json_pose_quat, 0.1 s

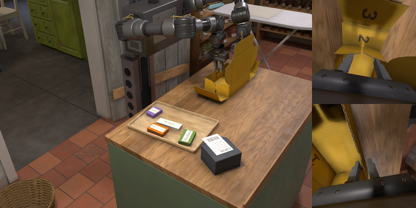R 476 62 70, 0 19 -98, -100 0 0, 23. L 562 144 85, 2 -5 -100, 100 -4 3, 60. Base. Camera 1314 -1429 920, -56 63 -54, 76 65 -4
{"right": {"position": [0.476, 0.062, 0.070], "rotation": [0.069, -0.703, 0.705, 0.066], "gripper": 0.023}, "left": {"position": [0.562, 0.144, 0.085], "rotation": [0.026, 0.721, 0.692, -0.008], "gripper": 0.060}, "base": [0.000, 0.000, 0.000]}

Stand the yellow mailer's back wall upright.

{"right": {"position": [0.480, 0.049, 0.108], "rotation": [0.076, -0.722, 0.685, 0.059]}, "left": {"position": [0.561, 0.146, 0.074], "rotation": [0.021, 0.722, 0.692, -0.012], "gripper": 0.059}}
